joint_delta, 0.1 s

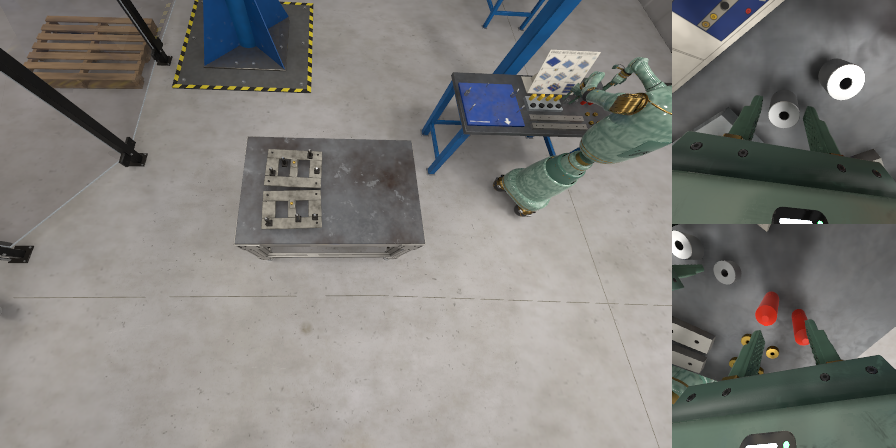R joints 65 27 -52 82 103 -130 42, 558 -200 862, 0 0 -100, 71 -71 0, 54. L joints 63 -10 -55 41 70 -104 29, 557 -13 748, 0 0 -100, -71 -70 0, 54. Torso joints 289. Base. Camera -996 2086 2161, 30 -6 -95, -2 -100 5

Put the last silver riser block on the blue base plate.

L499496497485490521486500 B500500500
